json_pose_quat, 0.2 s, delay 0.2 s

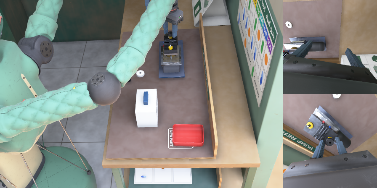R 664 459 192, -1 0 -100, -93 38 1, 37. L 534 619 237, 0 0 -100, 0 100 0, 110. Camera 1005 -724 1125, -27 62 -73, 95 31 -9
{"right": {"position": [0.664, 0.459, 0.192], "rotation": [0.003, 0.557, -0.830, -0.002], "gripper": 0.037}, "left": {"position": [0.534, 0.619, 0.237], "rotation": [0.001, 0.001, -1.000, 0.001], "gripper": 0.110}}

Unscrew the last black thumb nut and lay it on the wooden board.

{"right": {"position": [0.664, 0.460, 0.192], "rotation": [0.002, 0.406, -0.914, 0.000]}, "left": {"position": [0.533, 0.619, 0.237], "rotation": [0.000, 0.001, -1.000, 0.000]}}
